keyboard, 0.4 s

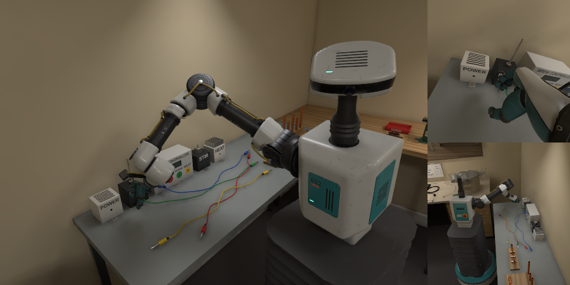R -302 562 786, -33 94 -1, -43 -14 89, 47, tips 15 16 124, 24 78 125, 6 78 125, -10 40 66, -21 39 59. Base. Camera 661, -2 40 92, 100 4 0

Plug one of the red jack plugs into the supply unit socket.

> d7 f10 s53 i9 q28 j2 x1
